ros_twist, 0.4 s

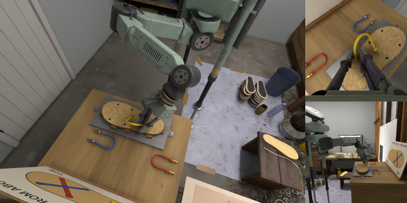R 722 17 899, 49 -29 -82, -51 -86 0, 18. Camera 935 167 1438, -50 -27 -82, -54 84 5

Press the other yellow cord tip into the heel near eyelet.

twist: {linear: {x: -0.003, y: 0.001, z: 0.005}, angular: {x: 0.00, y: 0.00, z: 0.00}}
gripper: {position: 0.024}
